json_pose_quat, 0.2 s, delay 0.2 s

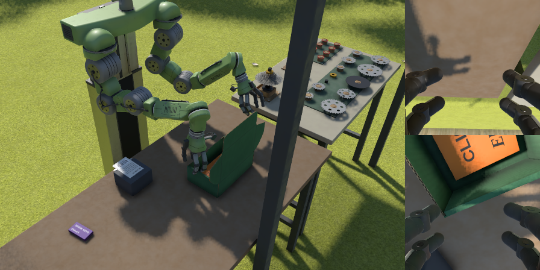R 552 -169 905, -3 -9 -100, 92 -39 1, 69, tips 18 -42 147, 18 42 147, -18 42 147, -18 -42 147. L 538 304 924, 56 0 -83, -1 100 0, 65, tips 18 40 146, 18 -40 147, -18 -40 146, -18 41 147. Base. Camera 1311 -1050 2002, -49 60 -63, 77 64 1
{"right": {"position": [0.552, -0.169, 0.905], "rotation": [0.029, 0.832, 0.553, -0.035], "gripper": 0.069, "thumb": [0.018, -0.042, 0.147], "index": [0.018, 0.042, 0.147], "middle": [-0.018, 0.042, 0.147], "ring": [-0.018, -0.042, 0.147]}, "left": {"position": [0.538, 0.304, 0.924], "rotation": [0.292, -0.004, 0.957, 0.001], "gripper": 0.065, "thumb": [0.018, 0.040, 0.146], "index": [0.018, -0.040, 0.147], "middle": [-0.018, -0.040, 0.146], "ring": [-0.018, 0.041, 0.147]}, "base": [0.000, 0.000, 0.000]}

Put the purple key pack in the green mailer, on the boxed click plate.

{"right": {"position": [0.523, -0.290, 0.899], "rotation": [0.017, 0.898, 0.439, -0.034], "middle": [-0.018, 0.043, 0.147], "ring": [-0.018, -0.043, 0.147]}, "left": {"position": [0.538, 0.303, 0.924], "rotation": [0.292, -0.004, 0.956, 0.002], "thumb": [0.018, 0.041, 0.146], "index": [0.018, -0.041, 0.147], "middle": [-0.018, -0.041, 0.147], "ring": [-0.018, 0.040, 0.147]}}
